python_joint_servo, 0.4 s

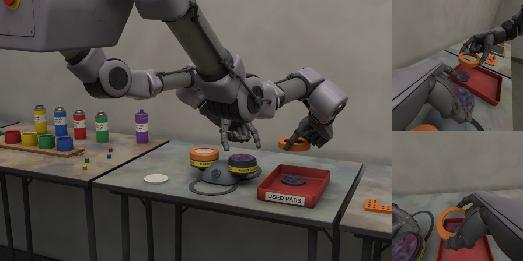R joints 38 -2 55 34 -58 6, 681 -122 122, -6 63 -78, 100 1 -7, 51, tips 15 4 125, 25 95 126, 5 45 63, -12 43 56, -28 40 51. L joints 37 -10 54 36 -70 -12, 610 9 106, -32 -55 -77, -90 42 7, 55, tips 15 1 124, 25 -94 126, 5 -44 75, -11 -40 66, -27 -38 60. Torso joints 531. Base. Camera -524 -795 499, 74 63 -24, 65 -76 -1
right.servo_j([0.660, -0.032, 0.968, 0.591, -1.018, 0.105])
right.gripper.move(0.051)
right.move_thumb(0.015, 0.004, 0.125)
right.move_index(0.025, 0.095, 0.126)
right.move_middle(0.005, 0.045, 0.063)
right.move_ring(-0.012, 0.043, 0.056)
right.move_little(-0.028, 0.040, 0.051)
left.servo_j([0.647, -0.177, 0.942, 0.636, -1.219, -0.210])
left.gripper.move(0.055)
left.move_thumb(0.015, 0.001, 0.124)
left.move_index(0.025, -0.094, 0.126)
left.move_middle(0.005, -0.044, 0.075)
left.move_ring(-0.011, -0.040, 0.066)
left.move_little(-0.027, -0.038, 0.060)
torso.move(0.531)
base.move(0.000, 0.000, 0.000)

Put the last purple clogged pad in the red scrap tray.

right.servo_j([0.658, -0.033, 0.969, 0.590, -1.017, 0.104])
right.gripper.move(0.037)
right.move_thumb(0.021, 0.050, 0.117)
right.move_index(0.021, 0.044, 0.117)
right.move_ring(-0.012, 0.042, 0.056)
right.move_little(-0.027, 0.040, 0.051)
left.servo_j([0.651, -0.177, 0.910, 0.642, -1.196, -0.229])
left.move_middle(0.005, -0.043, 0.075)
left.move_ring(-0.011, -0.040, 0.067)
left.move_little(-0.027, -0.038, 0.059)
